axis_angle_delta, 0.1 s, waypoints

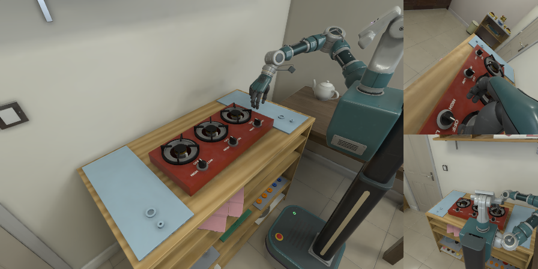R 440 28 1050, 0 0 -100, 1 100 0, 50, tips 15 14 124, 24 79 126, 6 79 126, -10 40 66, -21 39 59. Base. Camera 15 862 1558, 57 -55 -61, -72 -69 -4

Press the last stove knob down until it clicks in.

done
